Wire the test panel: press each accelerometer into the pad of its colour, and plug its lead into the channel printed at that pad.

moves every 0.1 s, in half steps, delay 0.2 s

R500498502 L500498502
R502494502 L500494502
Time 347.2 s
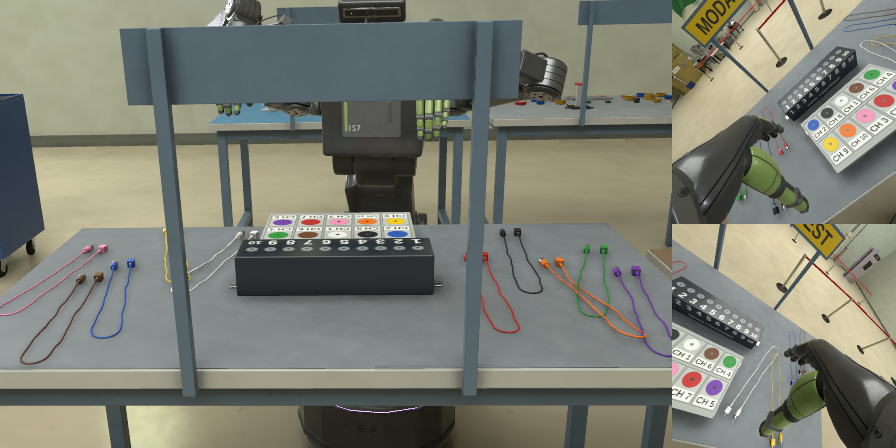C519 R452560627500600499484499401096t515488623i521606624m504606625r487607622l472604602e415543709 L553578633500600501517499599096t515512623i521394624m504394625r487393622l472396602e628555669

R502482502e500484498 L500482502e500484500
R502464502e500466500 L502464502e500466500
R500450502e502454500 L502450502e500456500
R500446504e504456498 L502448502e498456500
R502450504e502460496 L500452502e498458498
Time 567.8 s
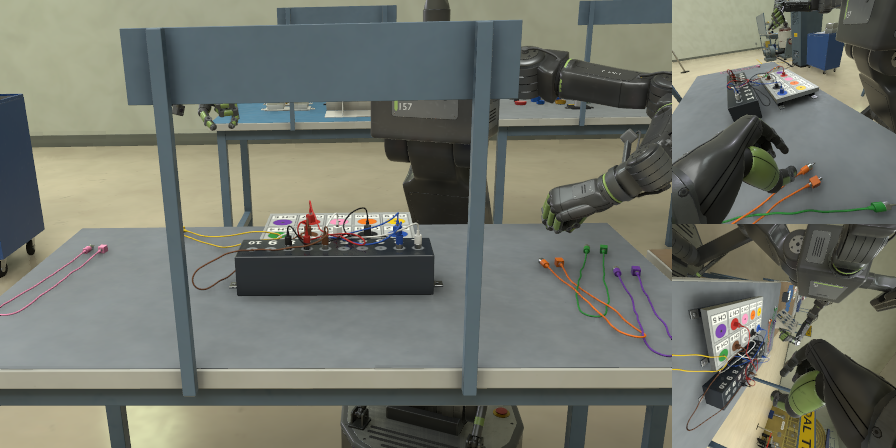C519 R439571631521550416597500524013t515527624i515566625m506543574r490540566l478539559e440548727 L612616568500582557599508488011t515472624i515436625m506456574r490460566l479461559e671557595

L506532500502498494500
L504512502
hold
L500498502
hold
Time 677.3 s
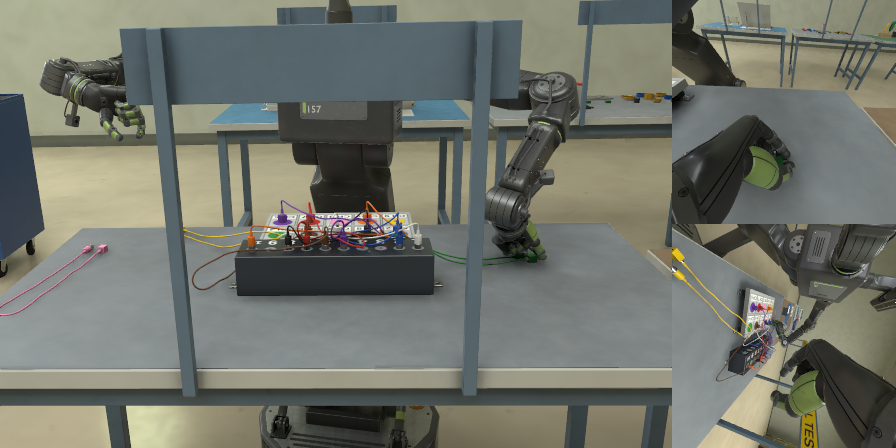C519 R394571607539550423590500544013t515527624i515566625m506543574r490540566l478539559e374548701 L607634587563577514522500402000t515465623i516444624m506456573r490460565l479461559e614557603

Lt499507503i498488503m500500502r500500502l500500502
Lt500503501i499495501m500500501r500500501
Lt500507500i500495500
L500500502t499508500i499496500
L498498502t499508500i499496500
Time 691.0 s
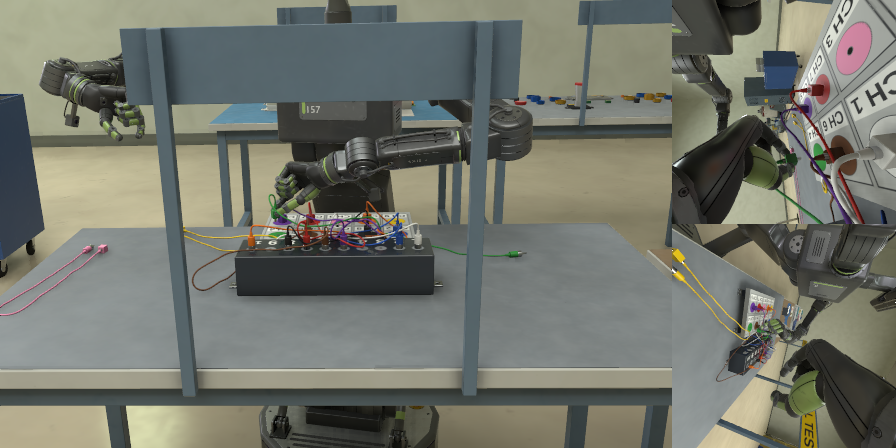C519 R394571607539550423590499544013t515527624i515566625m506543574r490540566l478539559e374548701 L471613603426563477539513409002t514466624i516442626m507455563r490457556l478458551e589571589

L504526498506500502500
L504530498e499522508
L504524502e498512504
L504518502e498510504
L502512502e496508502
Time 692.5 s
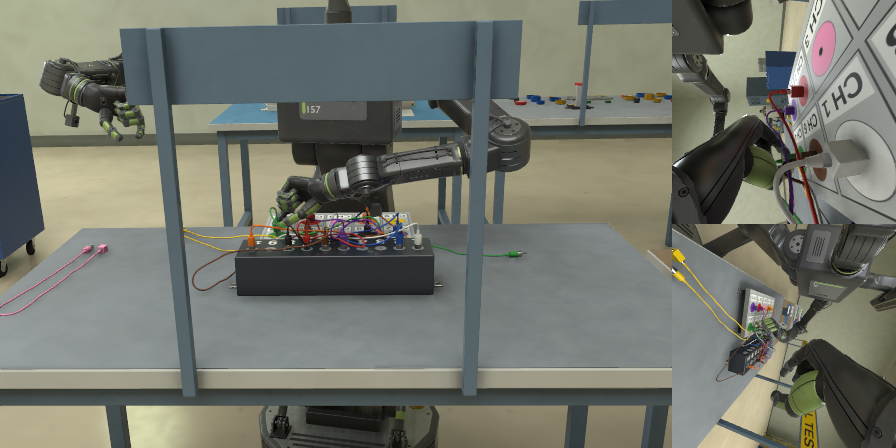C519 R394571607539550423590499544013t515527624i515566625m506543574r490540566l478539559e374548701 L472620603425563479539516409002t513466624i516442626m507455563r490457556l478458551e589578591

hold
hold
L504498500
hold
hold
L504502500506500504500
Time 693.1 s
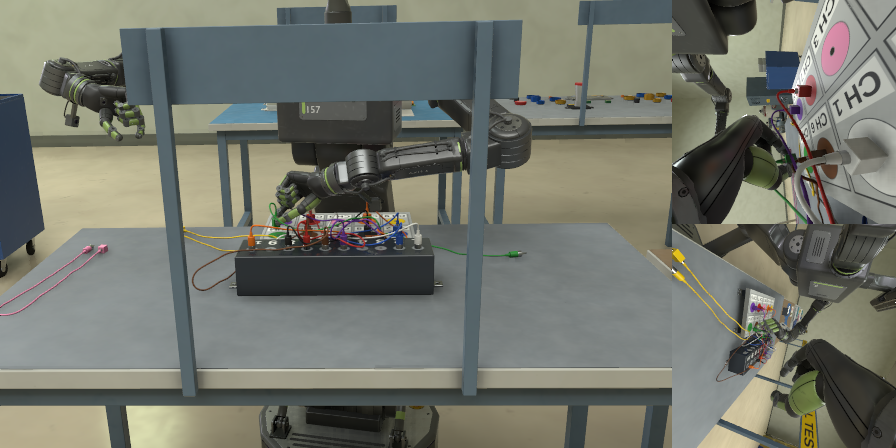C519 R394571607539550423590499544013t515527624i515566625m506543574r490540566l478539559e374548701 L472618603425563479539515409002t513466624i516442626m507455563r490457556l478458551e589576591

L506506500510500507500
L506506500510500505500
L506504500506500504500
L504506500504500502500
L502508500
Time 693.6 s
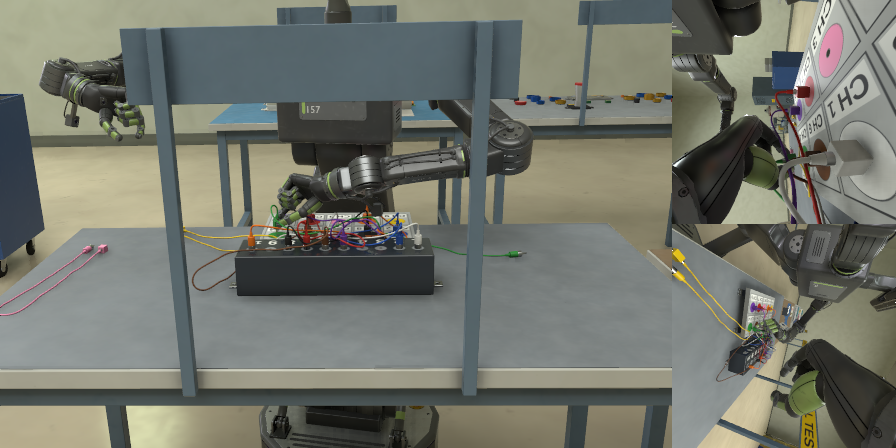C519 R394571607539550423590499544013t515527624i515566625m506543574r490540566l478539559e374548701 L472619602423562482538522410002t513466624i516442626m507455563r490457556l478458551e590580593

L500510502
L502510502
L504506502
hold
hold
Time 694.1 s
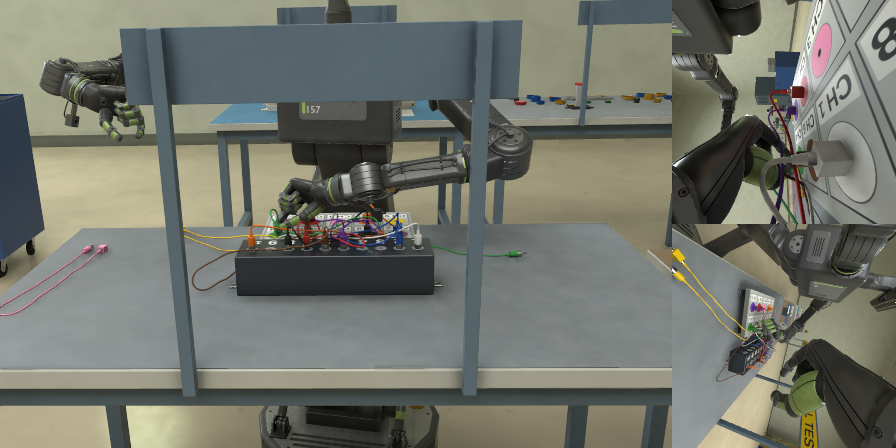C519 R394571607539550423590499544013t515527624i515566625m506543574r490540566l478539559e374548701 L473621602423561483538523410002t512466624i516442626m507455563r490457556l478458551e590583595

hold
L502500502
L502502502
L502504500
L502506500
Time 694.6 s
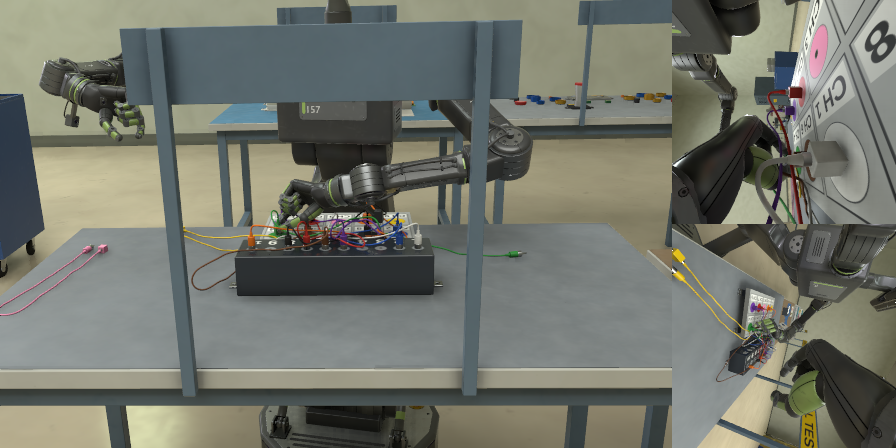C519 R394571607539550423590499544013t515527624i515566625m506543574r490540566l478539559e374548701 L473622602423562483538523410002t512466624i516442626m507455563r490457556l478458551e590583595

L502506500
L502506500
hold
hold
L502502500t506479493i504523490l500500501
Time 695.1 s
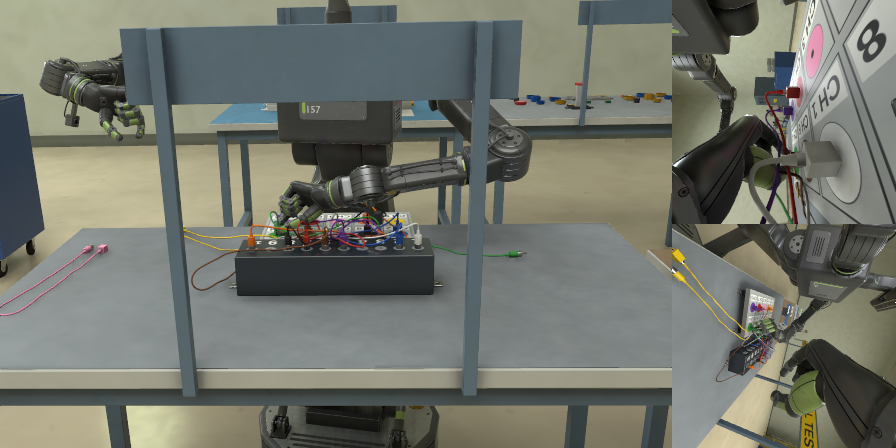C519 R394571607539550423590499544013t515527624i515566625m506543574r490540566l478539559e374548701 L473623602423562484538523410002t511465623i516442626m507455563r490457556l478458551e590584595

L502498502t505490497i502511495m500500502r500502503l501501503
Lt504503500i499497499m500501506r500501505l501502507
L502498502498500500500t503507501i498492500m500501508r500502506l501502504
L500492504488500495500t503508501i498491500m500501508l500501506e493470481
L500484504477500490500t503507501i499492500r500500502l500501503e487438465
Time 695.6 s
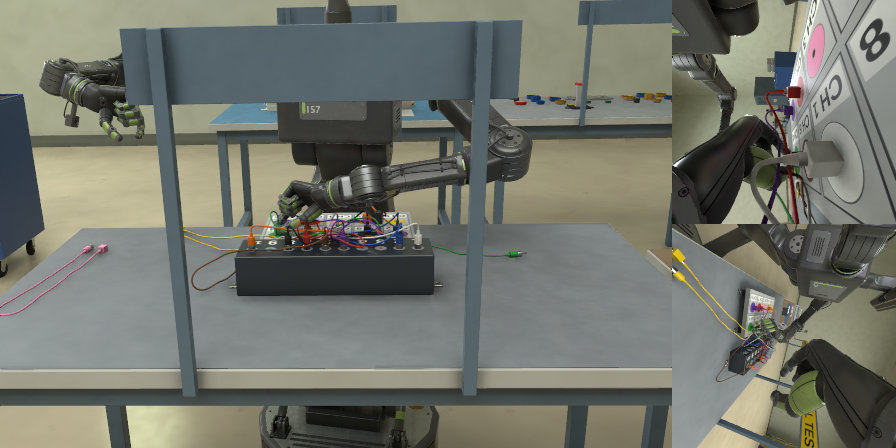C519 R394571606539550423590499544013t515527624i515566625m506543574r490540566l478539559e374548701 L473622602423562483538523410004t513467624i516440625m507456567r490459560l479460555e590583595

L498480504471500488500i500498500m500500503r500500502
L498480504473500488500t500501500r500500502l501500501
L500486504484500493500t499499500r500500502
Lt499498500r500500502
hold
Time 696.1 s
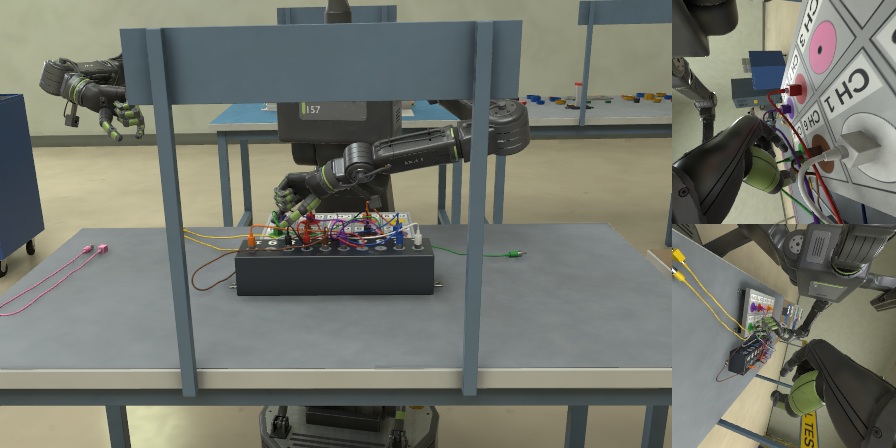C519 R394571607539550423590499544013t515527624i515566625m506543574r490540566l478539559e374548701 L472619602429564470539501408015t516475625i515433626m507456574r490459564l479461559e586568587

L504498500
hold
hold
Lt500494500i500506500
L502500502
Lt500494500i500506500
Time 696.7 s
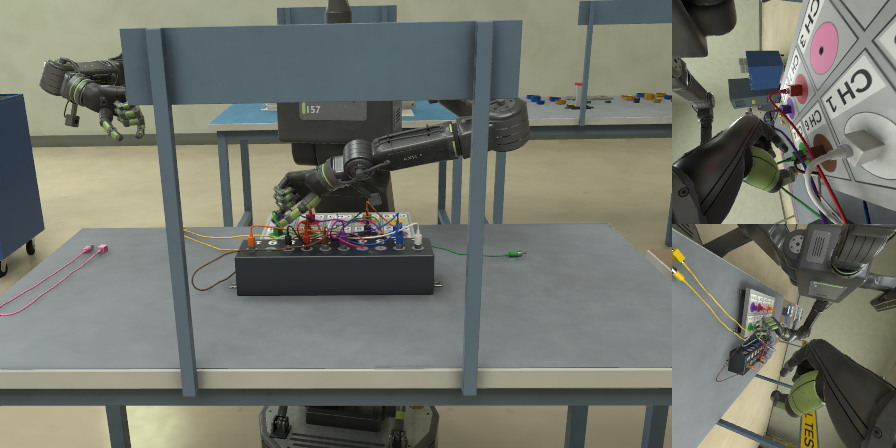C519 R394571607539550423590499544013t515527624i515566625m506543574r490540566l478539559e374548701 L472619603429564470539500408013t515473625i515433626m507456574r490459566l479461559e586566586

L502500500t500494500i501506500
L502500500t500495500i501506500
L502502502t500495500i501506500
L504502502t499494500i500506500
L504504500t500495498i500505498
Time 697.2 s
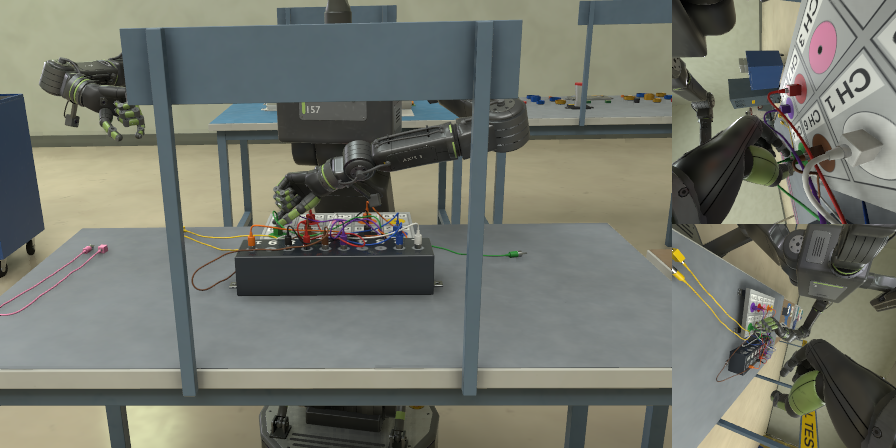C519 R394571607539550423590499544013t515527624i515566625m506543574r490540566l478539559e374548701 L472619602429564470539500408000t515464625i516442626m507456574r490459566l479461559e586567586

L504508500t501486495i502514495m500500498r500500498l500500498
L502512500t503477491i504523491m500500497r500500497
L504514498t504474489i505527488l501500497
L504518498m500500497r500500497
L504522496t505475490m500500497r500500497l501499498
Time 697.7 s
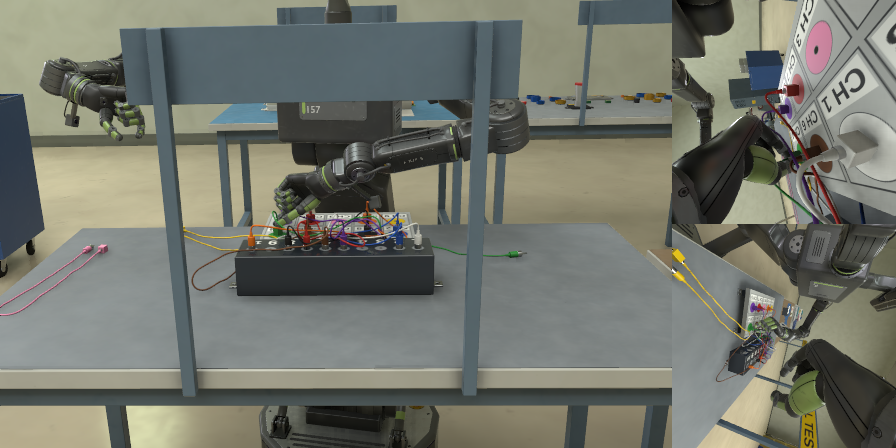C519 R394571607539550423590499544013t515527624i515566625m506543574r490540566l478539559e374548701 L472620602429563470539500408000t513461624i516445626m507456572r490459564l479461558e586568587

L504524496m500500497l500500498
L504524496m500500497r500500497l500500498
hold
L504524496m500500497r500499497l500499498
hold
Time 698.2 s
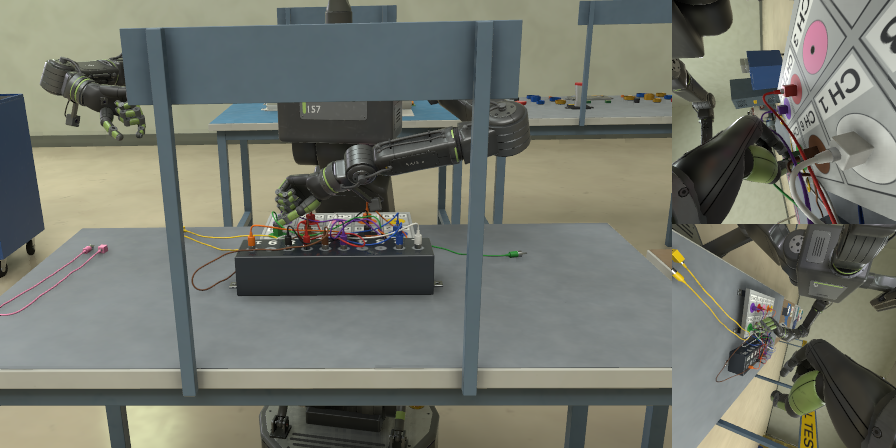C519 R394571607539550423590500544013t515527624i515566625m506543574r490540566l478539559e374548701 L472620603428562470539500408000t512461624i516445626m507456568r490460560l479460555e586569587

L504522496t506476490i505526488m500500498l500500498
L504512496t505484493i503518492m500500501r500500501l501501501
L504500496t504499498i501503497m500501506r500501504l500500503
L504500496t503509500i499492499m500501507l500501504
L506498498t502511500i499491499m500500504r500500507
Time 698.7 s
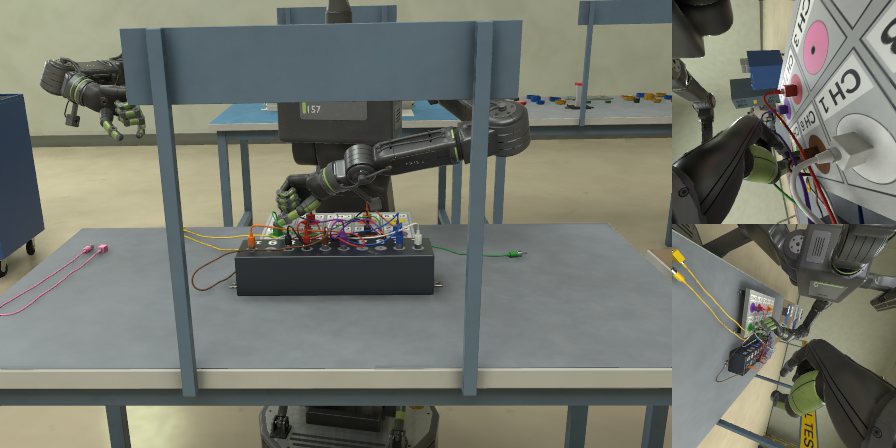C519 R394571607539550423590500544013t515527624i515566625m506543574r490540566l478539559e374548701 L472620602428563470539501408000t512460624i516445626m507456565r490459558l479460552e587569587

L518488505t501512501i499491500m499500502r500500505l500500502e510480499
L529474514t500505501i499493500m499500502l500500502e524470502
L543458521t500501500i500498500
L550446524i500501500m500500502l500500502
L548442522l501500502
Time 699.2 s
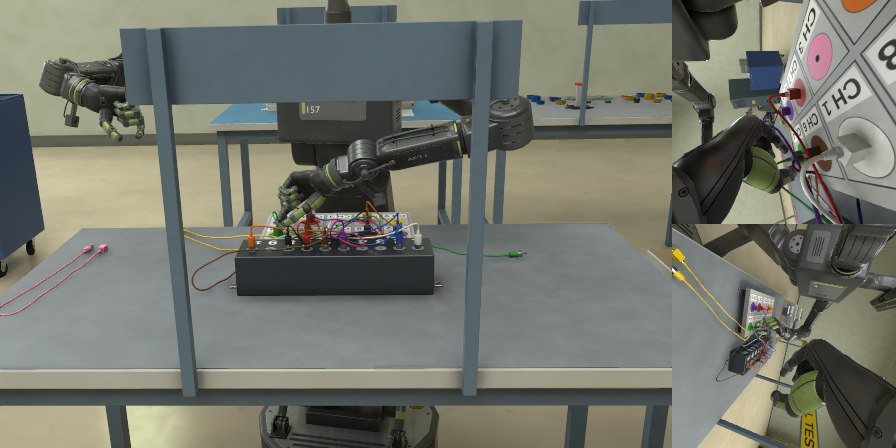C519 R394571606539550423590499544013t515527624i515566625m506543574r490540566l478539559e374548701 L475618603429564470539500408012t515473624i515434625m506457572r490460565l478461557e589565587

L539442517
L525454512
L516468507
L508482505
hold
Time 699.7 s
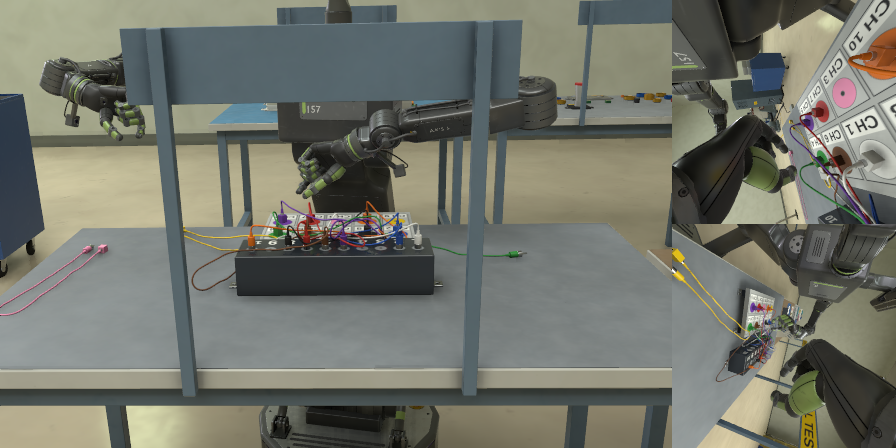C519 R394571607539550423590499544013t515527624i515566625m506543574r490540566l478539559e374548701 L486604608429564470539500408010t515471624i515435625m506457574r490460566l479461560e601557592

hold
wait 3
Lt500501501i500498501
Lt499509502i499488502
Lt499524502i499474501
Lt500534499i500466498
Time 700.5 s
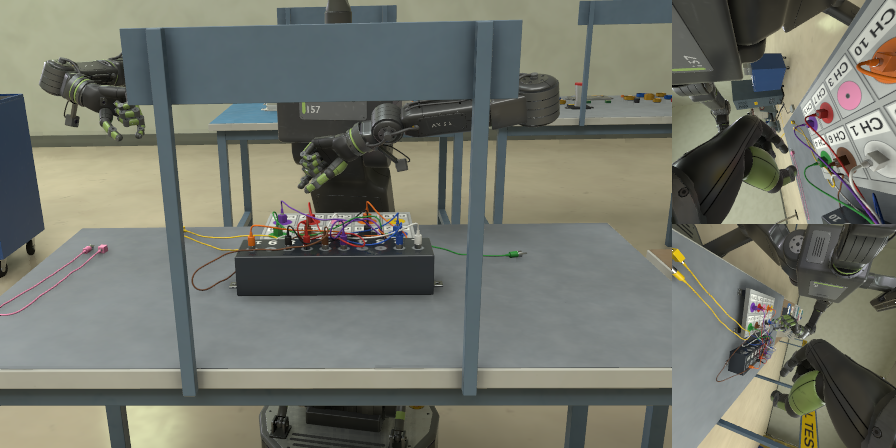C519 R394571607539550423590499544013t515527624i515566625m506543574r490540566l478539559e374548701 L487602608429564470539500408010t515471624i515435625m506457574r490460566l479461560e602556593

Lt501532497i501472497
hold
hold
hold
hold
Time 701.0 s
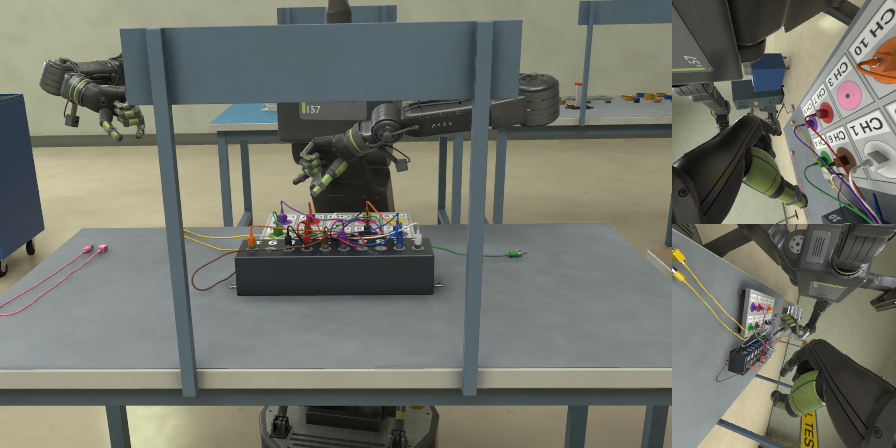C519 R394571607539550423590499544013t515527624i515566625m506543574r490540566l478539559e374548701 L487602608429564470539500408069t515510624i515396624m506457574r490460566l479461560e602556593

L528498496501502492500t500488501i500508501
L557498492503502482500t500484501i500512501e532482523
L585496488508504473500t500485499i500511500e544470531
L606496484511506465500t500490493
L616498483511506459500t500489486i499507489
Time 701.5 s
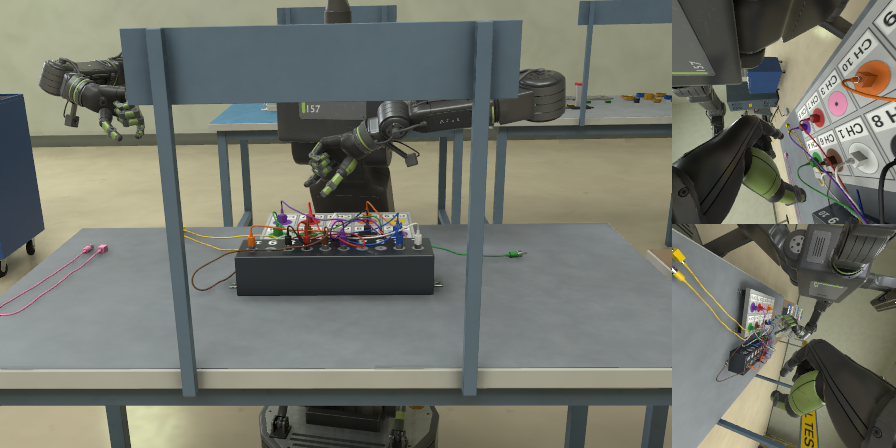C519 R394571607539550423590499544013t515527624i515566625m506543574r490540566l478539559e374548701 L492602607433569471538499408057t516502624i515404627m506457574r490460566l479461560e606554595

L620496481511506457500t500490484i500512482
L620500479511506457500t501488489i501511484e529476534
L620500479511508457500t501488494i501509491e522478528
L622500479511508455500t501492498i502510498e518480523
L622502481511506455500t501495499i501505499
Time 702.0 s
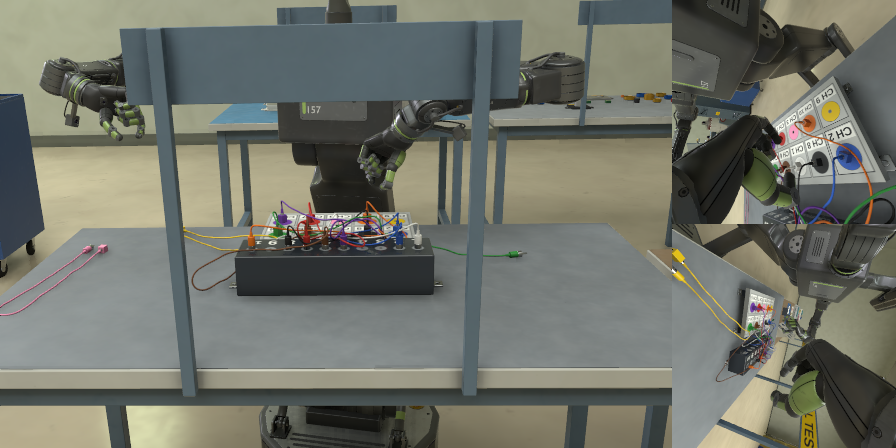C519 R394571607539550423590499544013t515527624i515566625m506543574r490540566l478539559e374548701 L526602602464592484531495405027t516482608i516423609m506457574r490460566l479461560e618548606

L622500481511506455500t500499500i501505500
L622504481511506455500t500501500i500503500
L620512481512506453500t500501500
L616526481512508451500t500501500i500501500
L598554483514508451500t500496499i501505498m500500499r500500499l500500499e485506481
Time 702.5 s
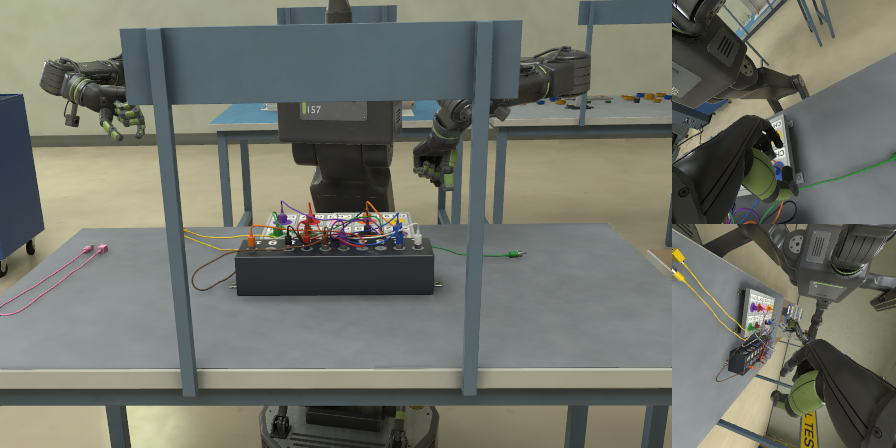C519 R394571607539550423590499544013t515527624i515566625m506543574r490540566l478539559e374548701 L560603597502600496522496403017t517476606i517432608m506457574r490460566l479461560e623546612

L579582486514508451500t500498499i500502499m500499500r499500500l500500499
L561596489509508455500t500493498i501506498m500500498r500500498l500500498
L545594491507506462500t500500501i499497501m500500501r500500501l500500501
L526574496504504476500
L512552501503502488500
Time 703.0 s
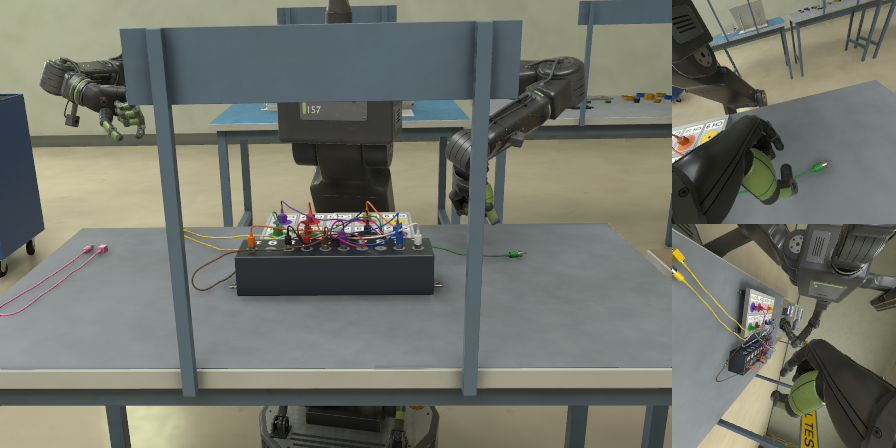C519 R394571607539550423590499544013t515527624i515566625m506543574r490540566l478539559e374548701 L584622594542590506514500401010t517472605i518436606m506456573r490460565l479461558e619550607

L506526502
hold
hold
hold
L510504501498494500500
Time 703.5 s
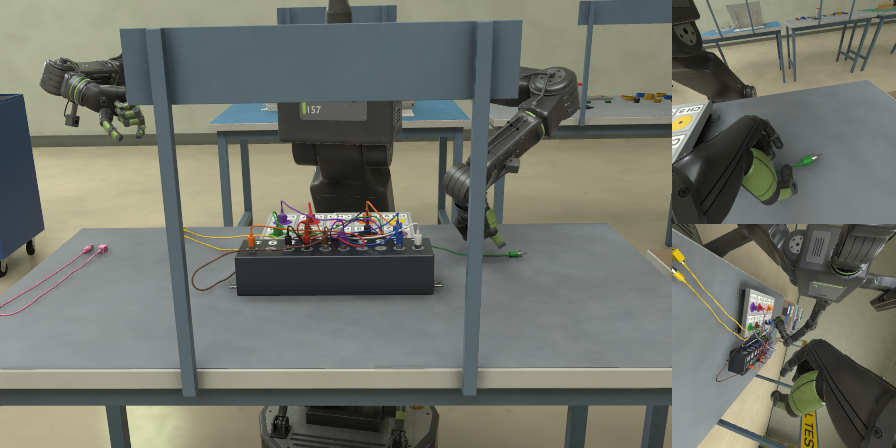C519 R394571607539550423590499544013t515527624i515566625m506543574r490540566l478539559e374548701 L587631593550586507513501401014t517474607i517432607m506457574r490460566l479461560e614555602

L522512502498488500500
L534520505500482500500
L540522505500480500500
L532526504500486500500e509502511
L522526504500492502500e502500502
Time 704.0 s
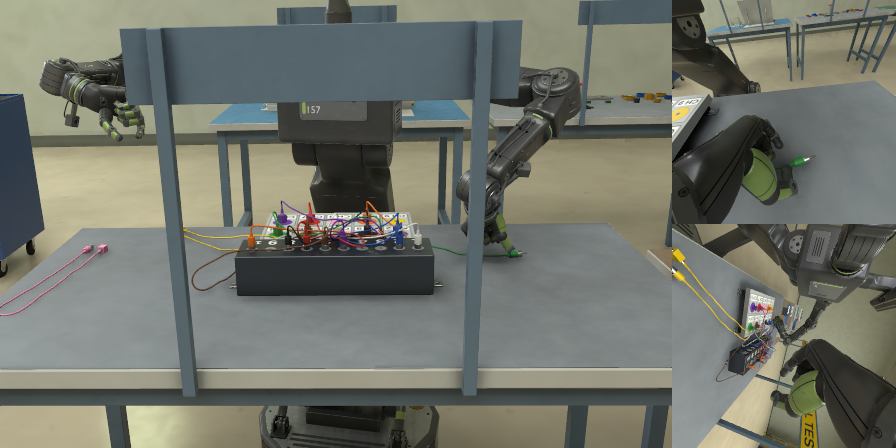C519 R394571607539550423590499544013t515527624i515566625m506543574r490540566l478539559e374548701 L591634594549586512523500403014t517474607i517432607m506457574r490460566l479461560e616555605

L510522503e496502496
L504516502e496510498
L502508500e498508500
L502502502e498500498
Le500500500
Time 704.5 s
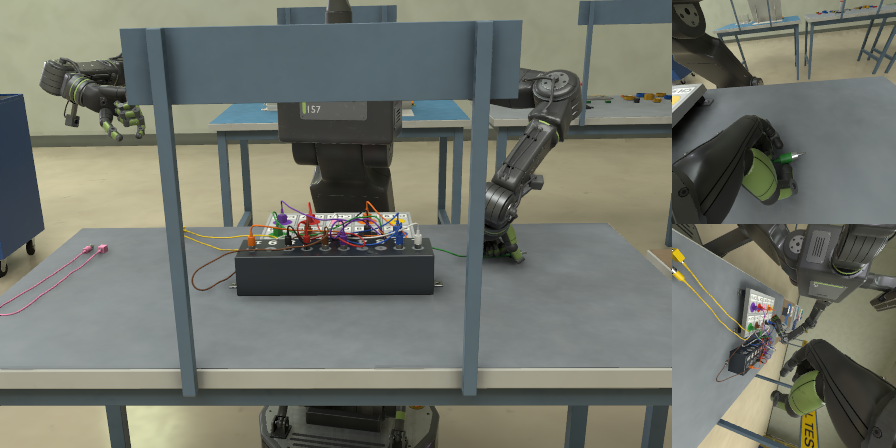C519 R394571606539550423590500544013t515527624i515566625m506543574r490540566l478539559e374548701 L595640594548587514528500404014t517474606i517432607m506457574r490460566l479461560e617557606

hold
hold
Lt500495500i500504501
hold
Li501505500
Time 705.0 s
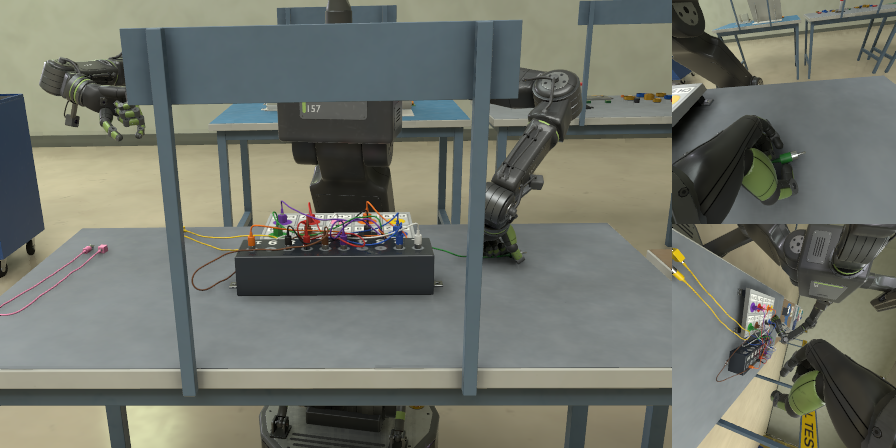C519 R394571607539550423590499544013t515527624i515566625m506543574r490540566l478539559e374548701 L595640594548587514528500404014t517474606i517432607m506457574r490460566l479461560e617557606

Li501505500
Lt500499500i501505500
Lt500499500i500505500
Lt500504500i500505500
Li500505500
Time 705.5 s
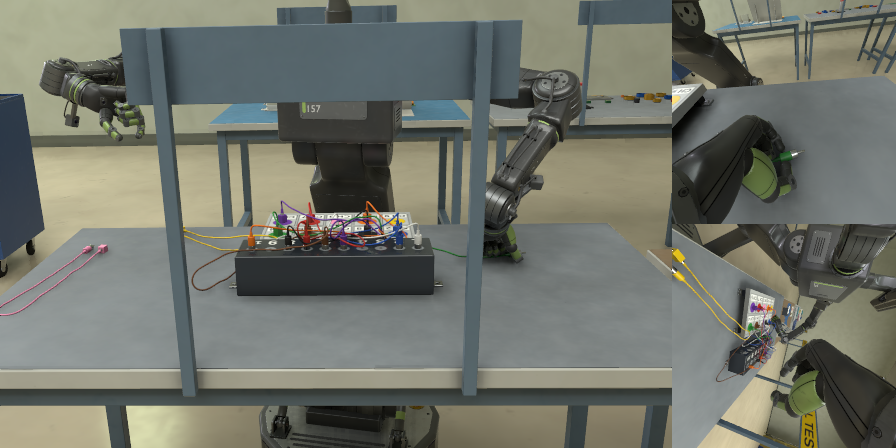C519 R394571607539550423590499544013t515527624i515566625m506543574r490540566l478539559e374548701 L595640595548587514528500404007t518469606i518437608m506457574r490460566l479461560e617557606

Lt500503500i501505500
Li501505500
Li501505500
Li500505500
Li500501499
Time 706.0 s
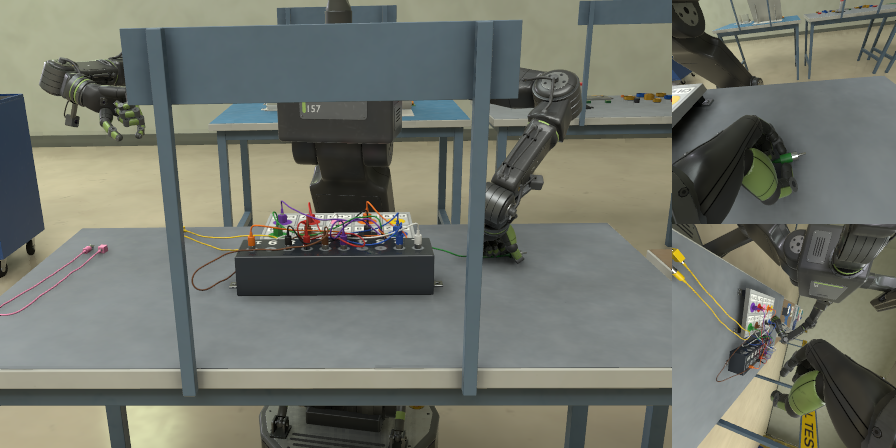C519 R394571607539550423590499544013t515527624i515566625m506543574r490540566l478539559e374548701 L595640595548587514528500404006t518472606i519444608m506457574r490460566l479461560e617557606

Lt501488496i502510493m500500498r500500498l500500498
Lt502476489i504519485m500500497r500500497
Lt504470482i506524479m500500497l501500497
Lt503471481i506525478m500500497r500500497
Lt504471480i507526477m500500497r500500497l501499497
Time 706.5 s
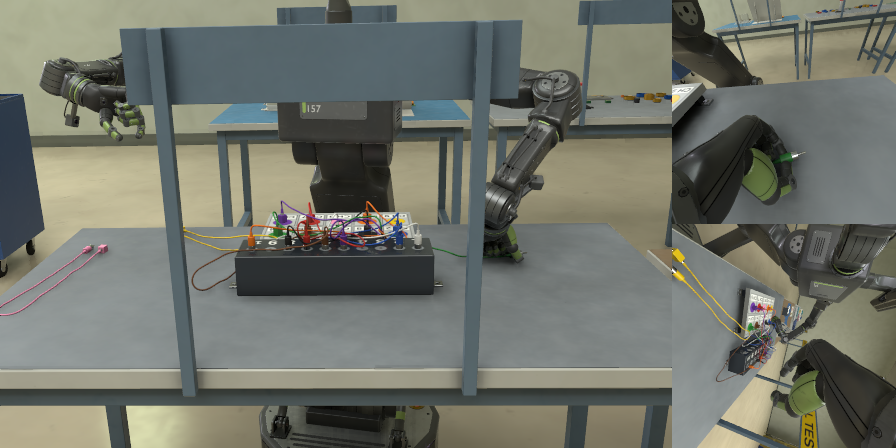C519 R394571606539550423590499544013t515527624i515566625m506543574r490540566l478539559e374548701 L595640594548587514528500404002t518469606i519446607m506457572r490460564l478461558e617557606

Lm500500497r500500497
Lm500500497r500500497l500500498
Lm500500497r500500497l500500498
hold
L502486504t503474480m500500497r500499498l500499498
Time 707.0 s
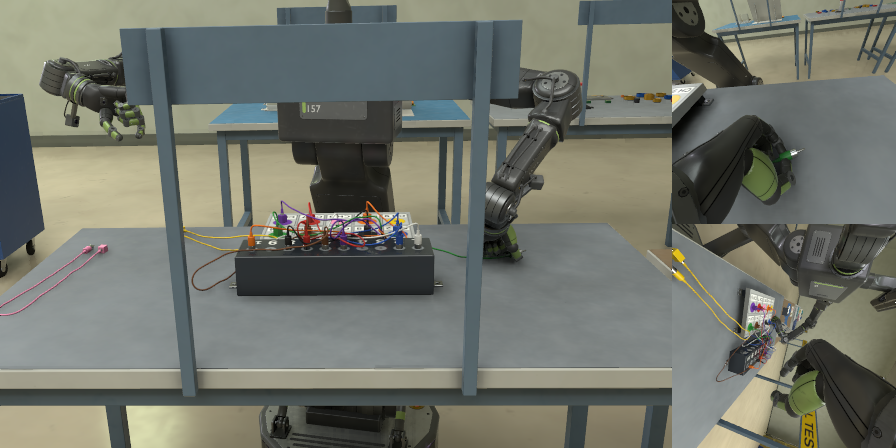C519 R394571607539550423590499544013t515527624i515566625m506543574r490540566l478539559e374548701 L595640594548587514528500404000t519466606i519445608m506456568r490460560l479460555e617557606

L500462502
L492432497497500510500t503476482i507527478m500499497r500499498l500499498
L481410493492500523500t502480486i506524482r500499498l500499498
L473394490489500533500t501484489i505521485m500499497r499499497
L471388488489500537500t501485490i505520487m500499498
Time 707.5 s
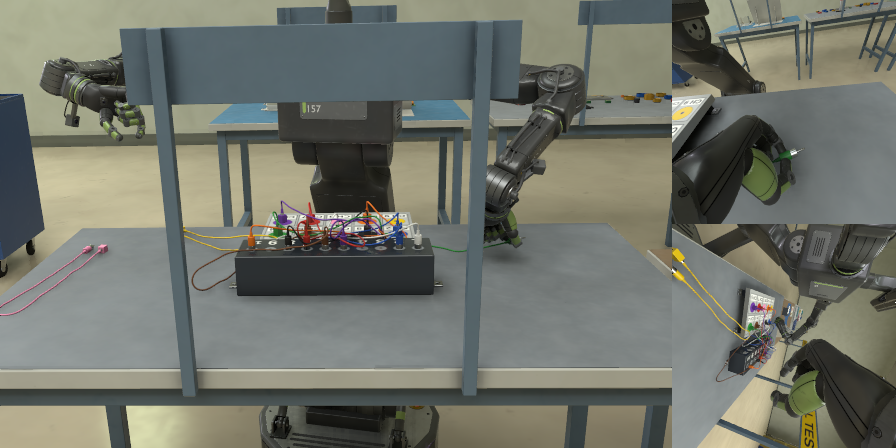C519 R394571606539550423590499544013t515527624i515566625m506543574r490540566l478539559e374548701 L594630594543589513528500404000t519465606i519444608m506456563r491459557l478459552e619554608

L467386485489498541500t501482487i505523483m500499499r499498499
L459388485487498541500t502479485i506525481m500500501
L447398486487500543500t503476483i507527478
L435408485487500545500t503474480i507528475
L419426484486500547500e498484500
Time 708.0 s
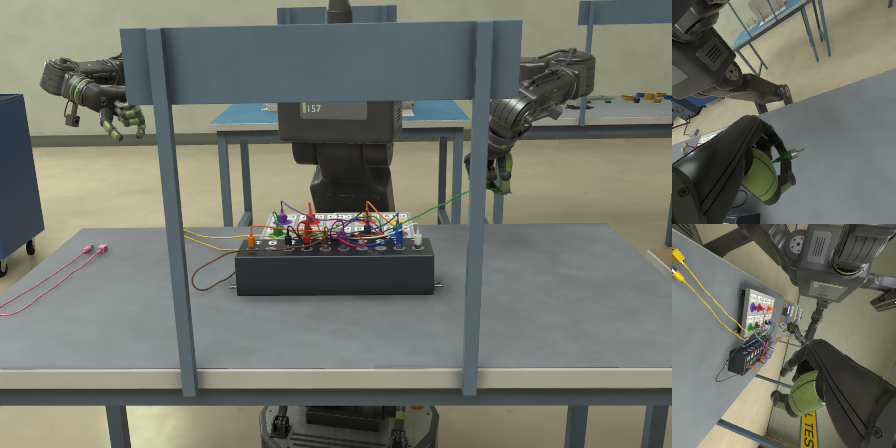C519 R394571607539550423590499544013t515527624i515566625m506543574r490540566l478539559e374548701 L582601589508600501529499404001t519466607i519445609m506455562r490457555l478458550e628547620

L405446485486500547500e493486489
L397466486487500545500e489490483
L391482488489500543500
L387494487487500543500
L385502485487498543500
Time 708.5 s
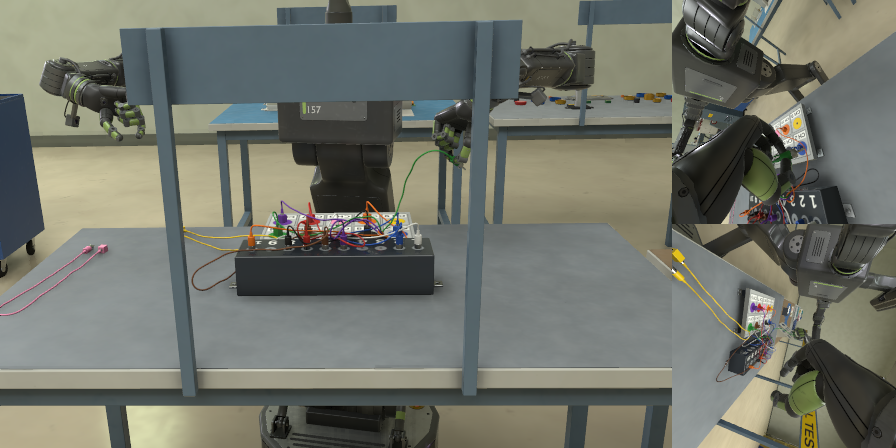C519 R394571607539550423590499544013t515527624i515566625m506543574r490540566l478539559e374548701 L556586584467594489530499404001t519465606i519444609m506455562r490457555l478458550e627544619

L389506482487498541500
L390510474487500543500
L403522455487500545500
L423536430487500545500
L444544416487498543500e461560461
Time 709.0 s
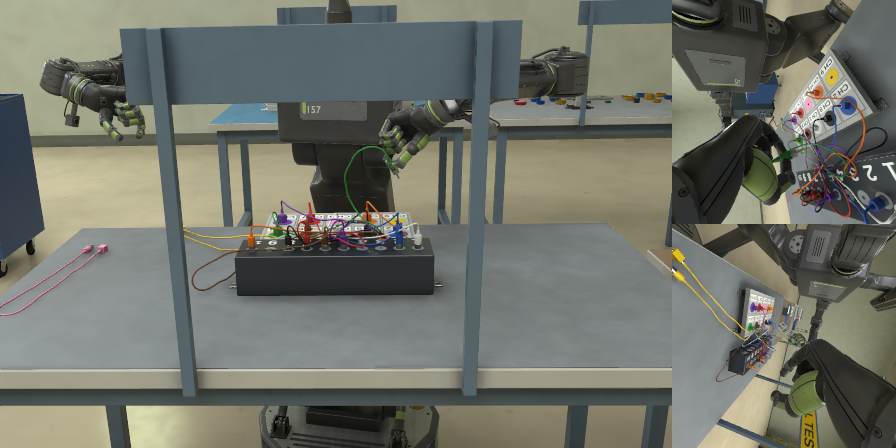C519 R394571607539550423590499544013t515527624i515566625m506543574r490540566l478539559e374548701 L525586578434572479530499405001t519465606i519444609m506455562r490457555l478458550e621546610

L462546415487498537500e458582469
L479544436490498527500e463578479
L491544465495498516500e477558492
L497530490e488532497
L500512500t502478484i507526478
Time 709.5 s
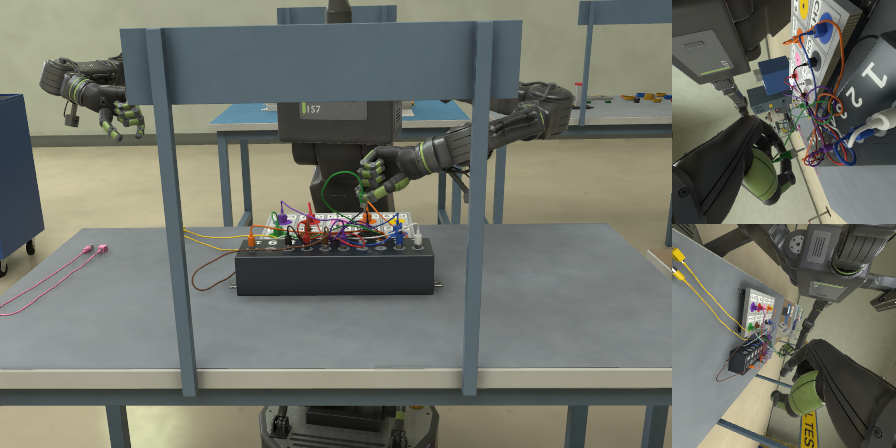C519 R394571606539550423590499544013t515527624i515566625m506543574r490540566l478539559e374548701 L512596558415546473531500405001t519465606i519444609m506455562r490457555l478458550e610562600

Lt501482488i506523483m500499498r500499499l500499499
Lt500486491i504520486
Lt500489493i504517489
L500508498m500500501
L496522496e488526499
